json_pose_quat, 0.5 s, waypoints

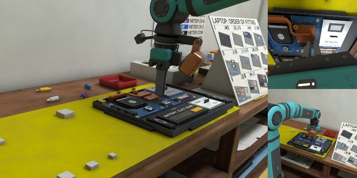R 566 -147 855, 0 0 -100, 2 -100 0, 11. Camera 317 675 1086, 36 -90 -27, -91 -39 10
{"arm": {"position": [0.566, -0.147, 0.855], "rotation": [0.002, 1.000, 0.008, 0.000], "gripper": 0.011}}

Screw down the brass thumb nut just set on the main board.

{"arm": {"rotation": [0.001, 0.999, 0.034, -0.001], "gripper": 0.026}}
